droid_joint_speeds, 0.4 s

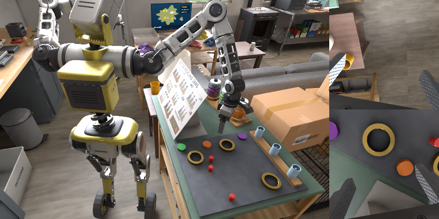R joints 145 44 93 118 67 37 -32, 24 -551 925, 0 0 -100, -89 45 -1, 89. L joints 121 21 -104 78 -62 93 -125, 478 86 1155, 0 0 -100, 0 100 0, 110. Torso joints 443. Base. Camera -659 -343 1530, 78 8 -62, 11 -99 1

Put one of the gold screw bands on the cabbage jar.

[0.21, 0.57, -0.42, 0.35, 1.12, -0.01, -1.95, 0.19, 0.00, 0.00, 0.00, 0.00, 0.00, 0.00, 0.00, 0.00, -0.001, 0.000, 0.000, 0.000]
